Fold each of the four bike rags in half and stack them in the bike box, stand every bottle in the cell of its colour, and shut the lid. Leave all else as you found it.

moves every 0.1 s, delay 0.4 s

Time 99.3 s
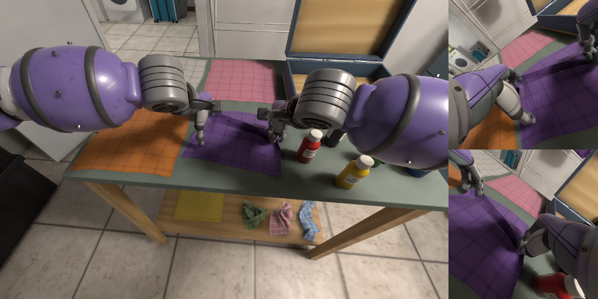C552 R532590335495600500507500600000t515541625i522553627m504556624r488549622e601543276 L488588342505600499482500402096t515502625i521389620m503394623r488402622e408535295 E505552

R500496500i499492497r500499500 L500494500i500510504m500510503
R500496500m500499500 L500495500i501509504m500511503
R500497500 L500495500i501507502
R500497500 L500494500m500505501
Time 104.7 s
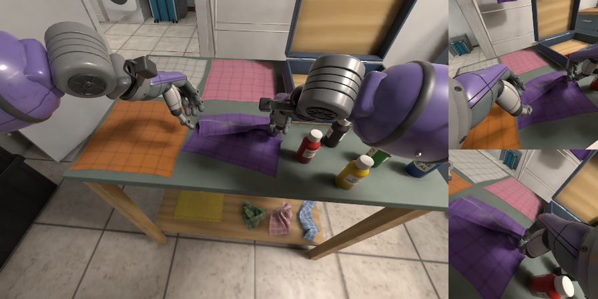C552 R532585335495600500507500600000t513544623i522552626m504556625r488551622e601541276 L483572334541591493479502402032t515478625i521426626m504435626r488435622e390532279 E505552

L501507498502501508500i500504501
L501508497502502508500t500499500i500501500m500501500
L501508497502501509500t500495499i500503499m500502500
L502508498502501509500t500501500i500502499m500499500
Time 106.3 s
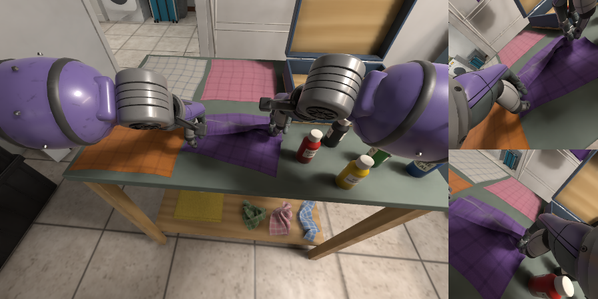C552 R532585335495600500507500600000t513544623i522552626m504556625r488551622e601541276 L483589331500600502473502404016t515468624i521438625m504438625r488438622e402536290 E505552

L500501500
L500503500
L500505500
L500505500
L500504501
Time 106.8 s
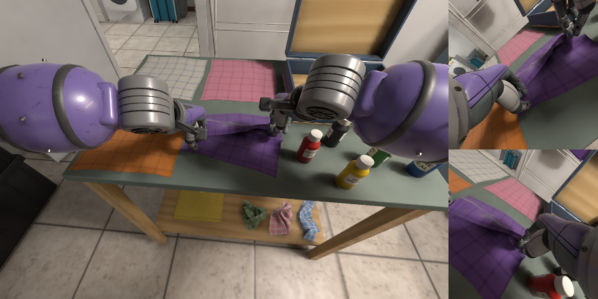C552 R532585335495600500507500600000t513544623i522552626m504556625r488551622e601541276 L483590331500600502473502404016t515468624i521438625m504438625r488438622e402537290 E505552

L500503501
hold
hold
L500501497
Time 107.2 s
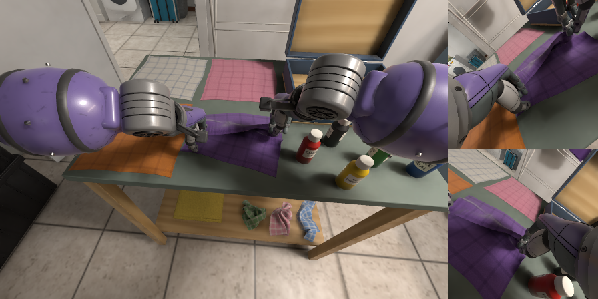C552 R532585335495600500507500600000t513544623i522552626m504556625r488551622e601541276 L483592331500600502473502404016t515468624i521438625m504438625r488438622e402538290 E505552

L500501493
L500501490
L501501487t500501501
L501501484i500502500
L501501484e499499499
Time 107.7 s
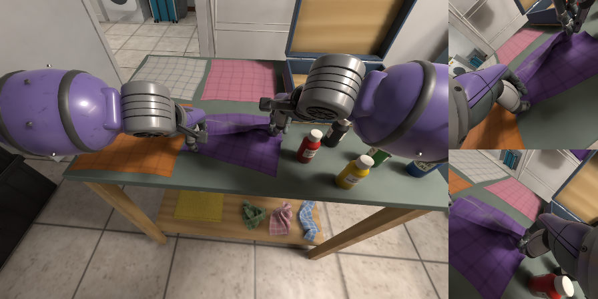C552 R532585335495600500507500600000t513544623i522552626m504556625r488551622e601541276 L483592331500600502473502404016t515468624i521438625m504438625r488438622e402538290 E505552

L501502483t500503501e499499499
L501502483e499501499
L500502483t500504501i501502499e499502499
L500502483499500500500
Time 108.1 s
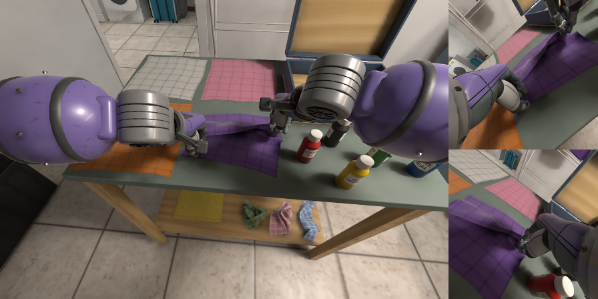C552 R532585335495600500507500600000t513544623i522552626m504556625r488551622e601541276 L483592326500600502473502404014t515466624i521436626m504438625r488438622e401539289 E505552

L501502484t500505501
L501501486
L500501490t501507501i499500500
L500501493t501507501i499499500
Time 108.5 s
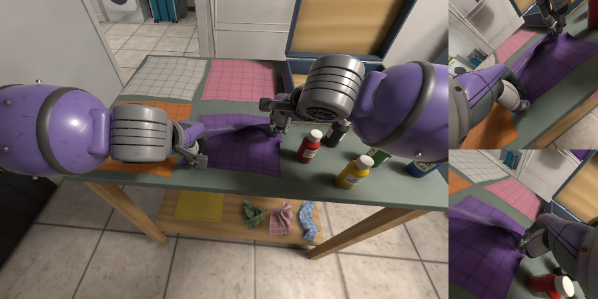C552 R532585335495600500507500600000t513544623i522552626m504556625r488551622e601541276 L483592319500600502473502404014t515466624i521437626m504438625r488438622e400539288 E505552

Lt501507501
hold
hold
hold
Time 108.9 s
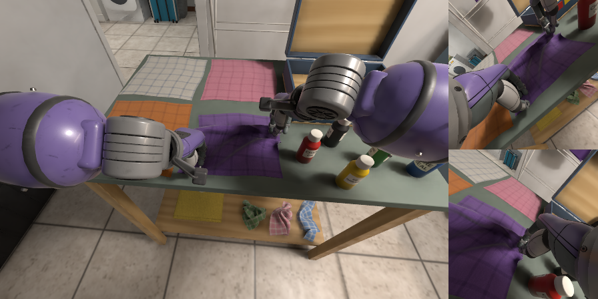C552 R532585335495600500507500600000t513544623i522552626m504556625r488551622e601541276 L483592314500600502473502404013t515467624i522439625m504438625r488438622e400540288 E505552

hold
Rt501497500i500502500m500502500r500504500
Rt501489501i500511502m500507501r500507500
Rt501484501i500514501m500509501r500511500
Rt501486501i500515501r500508499
Ri500507499m500504500r500509500
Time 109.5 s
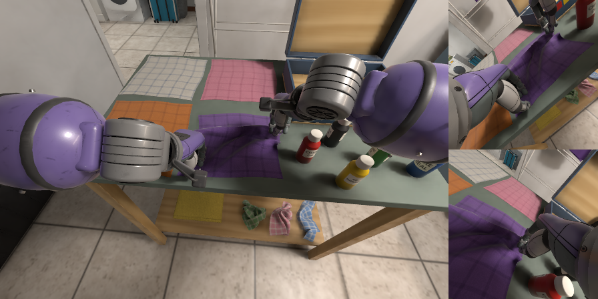C552 R532585335495600500507500600000t513544623i522552626m504556625r488551622e601541276 L483592313500600502473502404016t515469624i521438625m504438625r488438622e400540288 E505552

Ri499502499
hold
Rt501500500i499499499
hold
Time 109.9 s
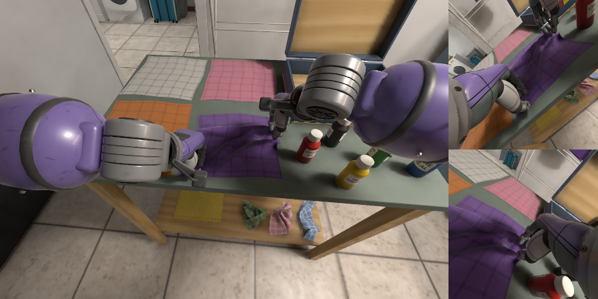C552 R532585335495600500507500600019t514530624i522565627m504564625r488561621e601541276 L483592313500600502473502404016t515469624i521438625m504438625r488438622e400540288 E505552

Rt500501500
hold
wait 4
R500497501
R499494501500500499500
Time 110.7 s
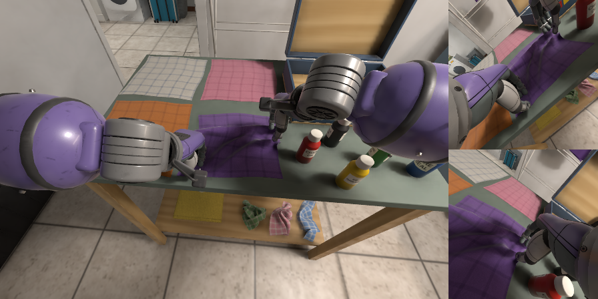C552 R532585335495600500507500600023t515528624i521566625m504566625r488566622e601541276 L483592313500600502473502404016t515469624i521438625m504438625r488438622e400540288 E505552

R499491501500499498500
R499489501501499498500 L500501499
R499488501501499498500
R498489501501499498500
R499491501500499498500
R499493501500499499500
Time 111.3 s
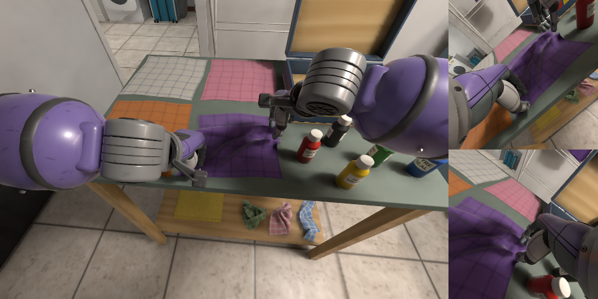C552 R532583336496600500506500600023t515528624i521566625m504566625r488566622e600540277 L483592313500600502473501404016t515469624i521438625m504438625r488438622e400540288 E505552

Lt501504501
R500499500
hold
hold
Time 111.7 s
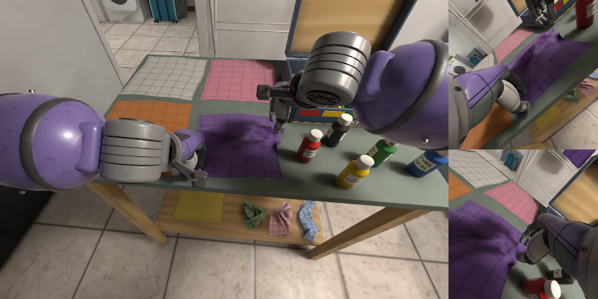C552 R531578336499600502505498600023t515528624i521566625m504566625r488566622e599538279 L483592313500600502473502404016t515469624i521438625m504438625r488438622e400540288 E505552

R496501504500499500500t500504500i500496500m500495500r500496500e496496504
R491502509
R486502515500498500500t500504500i500496500r500496500
R482503518500497499500t500504499m500499499
R479503521500496499500t500501500m501500500 Lt501503501
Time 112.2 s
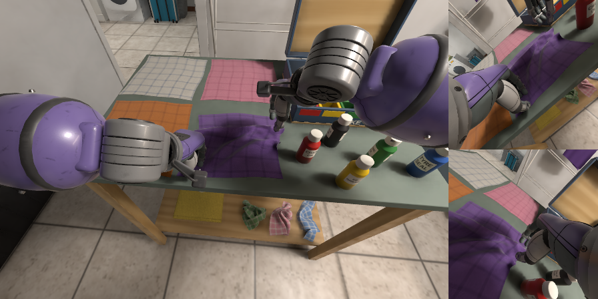C552 R531577337499600502504498600023t515528624i521566625m504566625r488566622e599538279 L483592313500600502473501404016t515469624i521438625m504438625r488438622e400540288 E505552

R478503523501495500500t500502500i500499500m500499500
R478503523501496500500t501505499i500497499m500498500
R478504523500496500500t500499500i501500500m499500500 Lt500503501
R479507520500496500500m500501500
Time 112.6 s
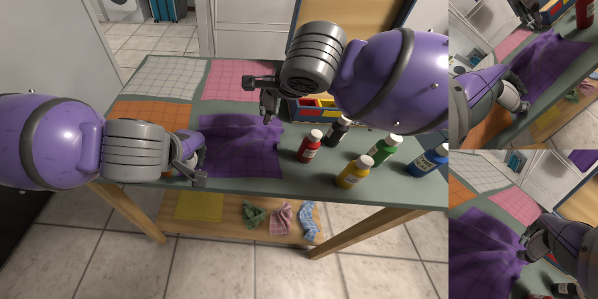C552 R525579343500600501500499600013t515533624i521562625m504561625r488562622e594537283 L483592313500600502473501404016t515469624i521438625m504438625r488438622e400540288 E505552

R483511517i500501501
R489517512501499500500e487505505
R493519507
R496517504
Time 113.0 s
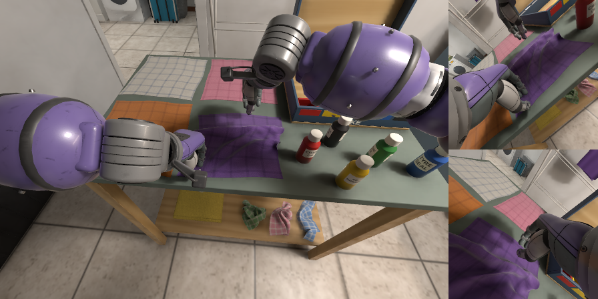C552 R515580353500600501494499600010t515535624i521560625m504560625r488562622e584538290 L483592313500600501473501404016t515469625i521438625m504438625r488438622e400540288 E505552

R498512502
R499506501
hold
hold
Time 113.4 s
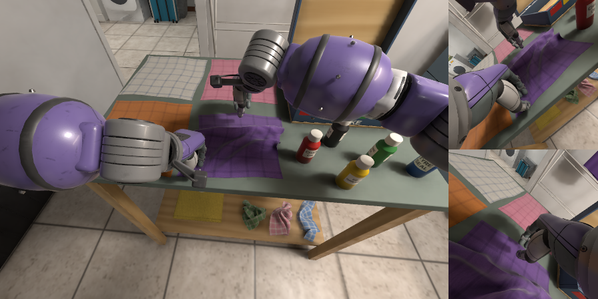C552 R511587358501600502492498600014t515532624i521561626m504561625r488562622e577541292 L483592313500600501473501404016t515469625i521438625m504438625r488438622e400540288 E505552

R501502500
R501504500
R500506500
R500506500
R500505500 Lt501504500
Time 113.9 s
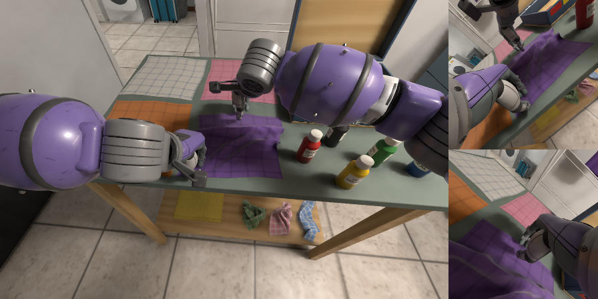C552 R510590358500600502492498600014t515532624i521561626m504561625r488562622e577542292 L483592313500600501473501404016t515468625i521438625m504438625r488438622e400540288 E505552

R500504500
hold
hold
Lt500498500r500504500
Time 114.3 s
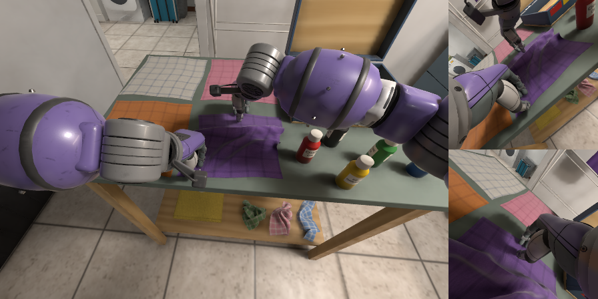C552 R510592358500600502492498600014t515532624i521561626m504561625r488562622e577544292 L483592313500600501473501404016t515468625i521438625m504438625r488438622e400540288 E505552

Lt501493498i500503499m500501499
Lt501490498i500504499m500502500r500504500
R501501502 Lm500502500
R501501504t500501501i500501499 Lt500496499
R502501507 Lm500501500r500501500
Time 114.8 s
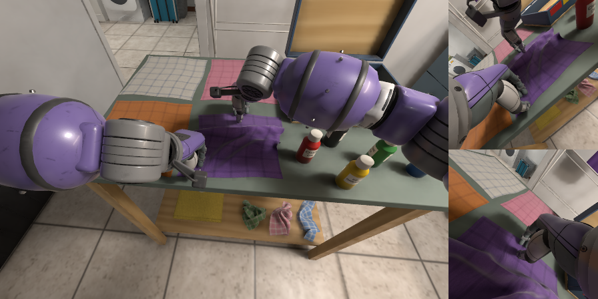C552 R510592358500600502492498600014t515532624i521561626m504561625r488562622e577544292 L483592313500600501473501404016t515469624i521438625m504438625r488438622e400540288 E505552

R502502510 Lt500502501i500500501r500502500
R503502512 Lt499509502i500496501m500498500r500495500
R504503513t499507499i500500501
R504503513t499508498 Li500496501m500498501
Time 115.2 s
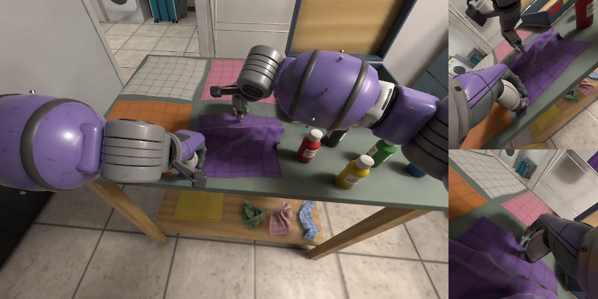C552 R511592359500600502492498600015t515531624i521560625m504561625r488562622e576544292 L483593313500600502473501404004t516460622i521442624m504439625r488442622e400540288 E505552

R504503513t499510497 Lt500504501i500497501
R504503512t499511497 Lt500503501
R503502511t499510497 Lt500503501i501498501
R502502509
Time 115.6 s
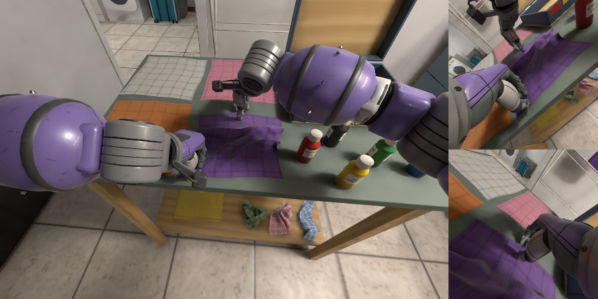C552 R511592363500600501492499600020t516527626i521562625m504561625r488562622e575544293 L483593313500600502473502404011t515465623i521440625m504438625r488439622e400540288 E505552

R501501506
R501501503 Li500498500
Rt500502500
Rt500501500
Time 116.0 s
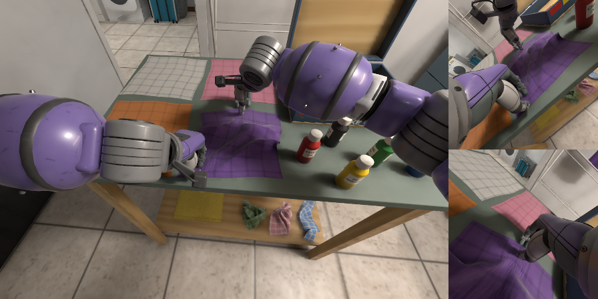C552 R513592367500600501492499600013t515533624i521561626m504561625r488562622e573543294 L483592313500600502473502404015t515468624i521438625m504438625r488437622e400540288 E505552

Lm500500499
Rt499500500
R500500501t500499500
R500495501e501494501 L500496500
R500490500t500498500 L500490500i499500500m500500501
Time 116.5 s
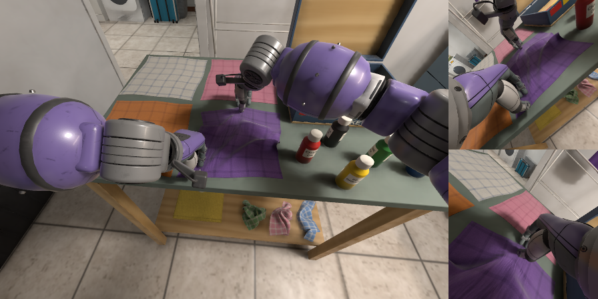C552 R513592369500600502492498600010t515536624i521561626m504561625r488562622e572543294 L483592313500600502473502404016t515468624i521437625m504438625r488437622e400540288 E505552

R500486500500499501500t500498501 L501487500500499500500i500501500
R499487500t500498501 L501487500t500499500
R499491500 L500492501
R499497500
R500500500
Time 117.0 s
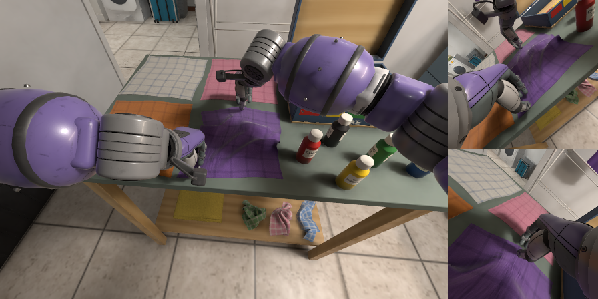C552 R513590369500600502492498600012t515534624i521561626m504561625r488562622e572541294 L483590313500600501473501404018t515470625i521437625m504438625r488437622e400539288 E505552

hold
Rt500497500i500502500m500502500r500502500 Lt500502500i500498500m500498500r500498500
R502498498500501500500t500492500i500508500m500508500r500508500 L501498501t500508500i500492500m500492500r500492500
R504496496t500487500i500513500m500513500r500513500 L501496503500499499500t500513500i500487500m500487500r500491500
R507494493500502500500t500483500i500516500m500514500r500517500 L501494506500498499500t500517500i500484500m500487500r500485500
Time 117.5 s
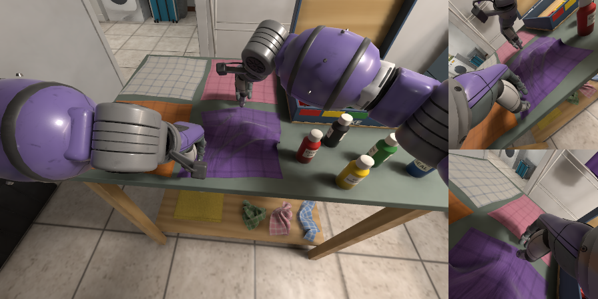C552 R513587369500600502491498600013t515533625i521561626m504561625r488562622e573540294 L483587313500600501474501404016t515469625i521437625m504438626r488437622e401537289 E505552

R508493491500503500500t500482500i500517500m500515501 L501493507500497500500t500518500i500483500m500485500r500482500
R510491490500503500500t500482500i500518500m500517501r500514500 L501491508500497500500t500518500i500482500m500483500r500484501
R510491489500503500500t500482500i500518500m500519500r500517500 L501491509500497500500t500518500i500483500m500481500r500483500
R510491488t501486499i500514499m500516499r500517500 L501492510500497501500i500488500m500485500r500486499
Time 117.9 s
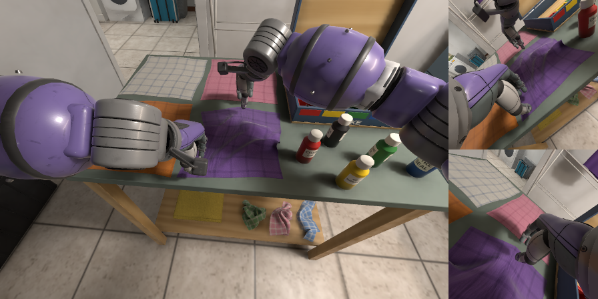C552 R514586368500600502493498600032t515523625i521571626m504571625r488571622e574540294 L484586314501600501475501403035t515478625i521428626m504428626r488429622e401537289 E505552

R510492488499502500500 L502493510500498500500t500507499e504493504
R510493488499503500500i500503500 L502494511500498500500
R509493487t500498500m500501500 L501495511500498500500
R508494487500501500500 L501495511
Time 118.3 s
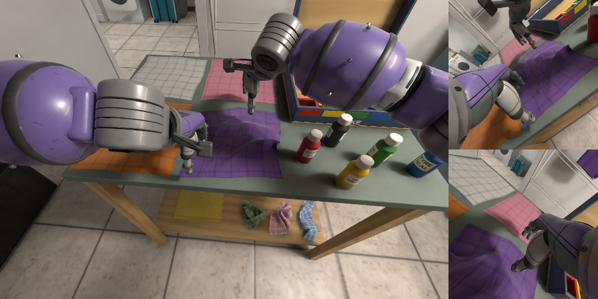C552 R518582363500600502497498600077t515501625i521594626m504592626r488591622e579539292 L484582317501600501479501402079t515501625i521406626m504407626r488408622e402535290 E505552

R508495486500502500500 L502495511500499500500
R508496485e512495494 L502496511
R507496485 L501496512500499500500
R507497484 L501496512
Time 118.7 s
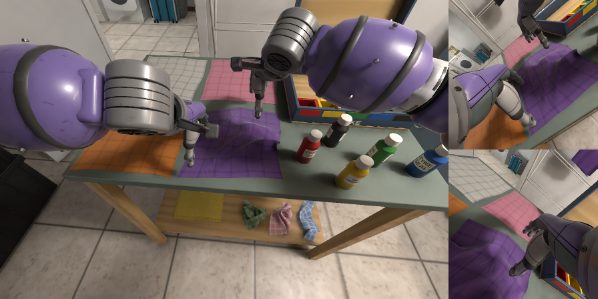C552 R522579358500600502500498600089t515495624i521599626m504599625r488599622e584538289 L485580322500600501482501402088t515505624i521402626m504402626r488401621e404533292 E505552

R506498484 L502497512501499500500
R507499484499501500500 L502498512
R506499483 L501498513
R505499483 L501498513
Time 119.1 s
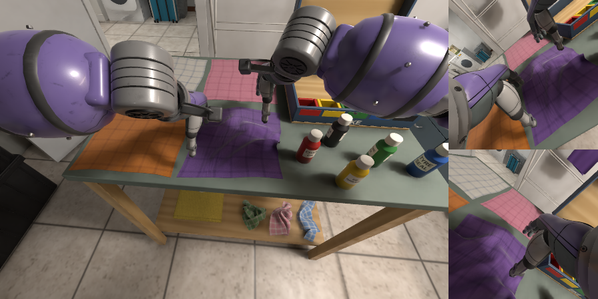C552 R525577351500600502502498600089t515495624i521599626m504599625r488599622e590536287 L485578327500600501483501401088t515505624i521402626m504402626r488401621e405532293 E505552

R506499484 L501498513e502495502
R505499485 L502498511
R505500487 L502498509
R503500490 L501499507
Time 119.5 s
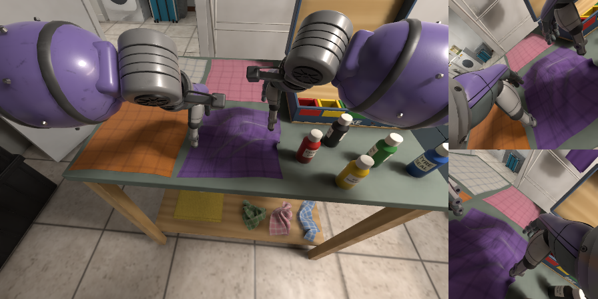C552 R528576344500600502503498600089t515495624i521599626m504599625r488599622e594536283 L486577333500600501484501401088t515505624i521402626m504402626r488401621e407532294 E505552

R502500493 L500500506
R501500497
hold
hold
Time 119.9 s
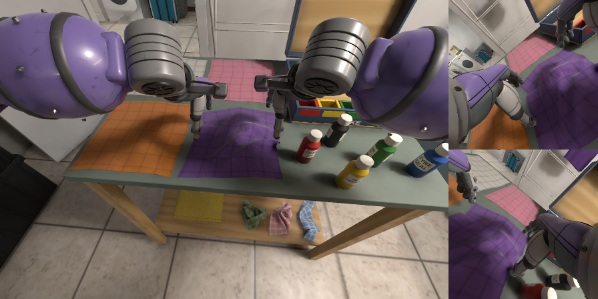C552 R530576338500600502503498600089t515495624i521599626m504599625r488599622e598537280 L487576337500600501484502401088t515505624i521402626m504402626r488401621e408531295 E505552

hold
R500505500t500495499i500505499m500506500r500506500 L501504500t500505500i500495500m500495500r500495500
R500510500t500493499i500507499m500508500r500508500 L502510500t500508499i500494499m500492500
R500515501 L504515499i500494499r500495500
R499518501e500506499 L505518499i500497499r500496500
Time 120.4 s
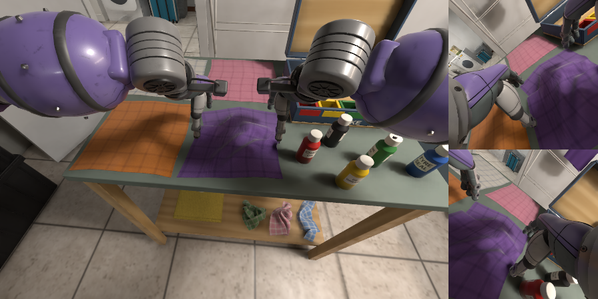C552 R531576337500600501503499600089t515495624i521599626m504599625r488599622e599537279 L487576338500600502484502401088t515505624i521402626m504402626r488401621e408531296 E505552

R499520501 L504519499
R500519501 L504519499
R500515501 L503515500
R500511500 L502511500
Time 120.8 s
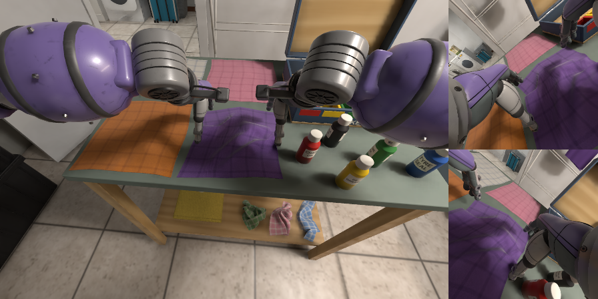C552 R531580337500600501502499600096t515488623i521605624m504606625r488606622e599539279 L488580338500600502484502401096t515511623i521396625m504395626r488396621e409533296 E505552

R499506500 L501506500
R500502500500500499500 L501502500
R500500500
hold
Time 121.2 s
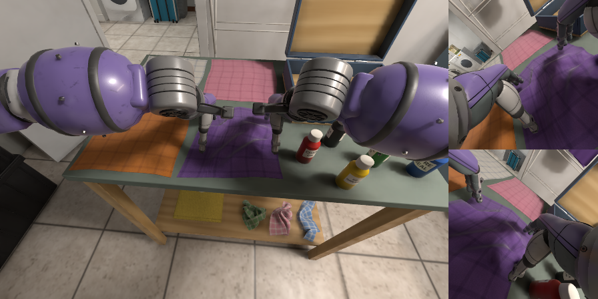C552 R531588337500600501503499600096t515488623i521604625m504606625r488607622e599542278 L489587338500600502484502401096t515513623i521398625m504394626r487393621e411537296 E505552

hold
R500502500 L500502500
R500504500 L500504500
R500506500 L500507500
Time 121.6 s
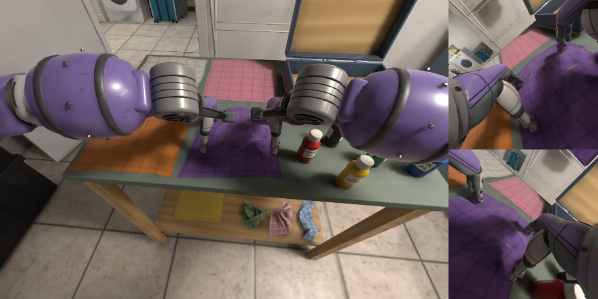C552 R530589337501600501502499600096t515488623i521604625m504606625r488607622e598542278 L490589338500600502484502401096t515513623i521398625m504394626r487393621e411538296 E505552

R500507500 L500507500
R500507500 L500506500e500499500
R500505500 L500504500
L500502500
hold
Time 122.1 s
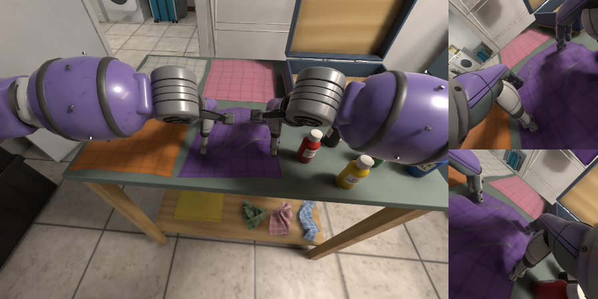C552 R530591337501600501502499600096t515488623i521604625m504606625r488607622e598543278 L490591338500600502484502401096t515513623i521398625m504394626r487393621e411539296 E505552

hold
Rt500502501i500498501m500497500r500498500 Lt501497501i500501500m500503500r500504500
Rt500508501i500492500m500491500r500492500 Lt500492502i500506500m500508500r500509500
Rt500511501i500489500m500488500r500489500 Lt500489502i500509500m500512500r500513500
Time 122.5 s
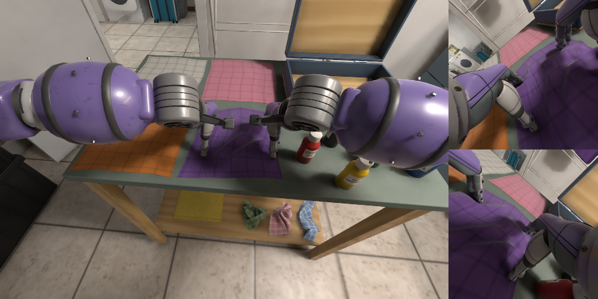C552 R530593337501600501502499600096t515488623i521604625m504606625r488607622e598544278 L490593338500600502484502401096t515513623i521398625m504394626r487393621e411539296 E505552

Rt500514501i500489500m500488500r500489500 Lt500486501m500511500r500513500
Ri500489500m500488500r500489500 Lt500488500i500508499m500511500r500513500
Ri500488500m500488500r500489500 Lt500489500i500510500m500511500r500513500
Rt500504500i500489500m500488500r500489500 Lt500489500i500510500m500512500r500512500
Rt501497499i500499500m500499500 Lt500488500i500510500m500512500r500505500
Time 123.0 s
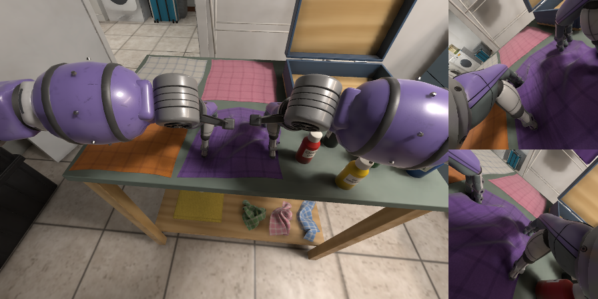C552 R530593337501600501502499600089t515493624i521595626m504599625r488599622e598544278 L490593338500600502484502401090t515507624i521405626m504400626r488402621e411539296 E505552

Rt500504501i500496500m500497500r500491500 Li500504500m500505500r500503500
Rt501510501i500494500m500496500r500493500 Lt501496500i500503500m500505500
Ri500493499 Lt501496500m500504500
Lt501496500
